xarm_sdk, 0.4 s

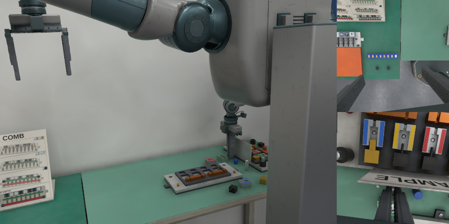R 529 -300 29, 0 -1 -100, -99 14 0, 6. L 400 529 535, 0 0 -100, 0 -100 0, 128. Base. Camera -500 593 608, 86 -45 -25, -48 -88 -5
right.set_servo_cartesian([528.9, -300.0, 29.0, -179.8, -0.3, -98.1])
right.set_gripper_position(37)
left.set_servo_cartesian([400.4, 528.6, 534.5, 179.9, 0.1, 0.0])
left.set_gripper_position(850)
base.move(0.0, 0.0, 0.0)

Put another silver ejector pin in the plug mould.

right.set_servo_cartesian([516.3, -271.9, 75.4, -179.8, -0.3, -98.1])
right.set_gripper_position(0)
left.set_servo_cartesian([400.6, 528.4, 534.6, 179.9, 0.1, 0.0])
base.move(0.0, 0.1, 0.0)
